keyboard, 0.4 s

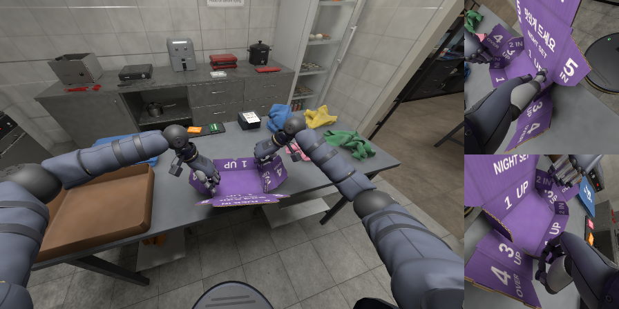R 143 508 471, 17 95 25, -98 19 -4, 0, tips 17 39 106, 20 51 107, 7 44 69, -10 41 61, -22 40 55. L -125 494 344, -32 95 -2, -94 -32 -8, 0, tips 64 -96 79, 23 -81 105, 4 -82 110, -13 -78 106, -31 -69 91. Base. Camera 1418, 0 70 72, 100 0 0

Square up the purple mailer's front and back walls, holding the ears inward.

R> a2 f13 s22 L> f8 w18 middle 1 0 0
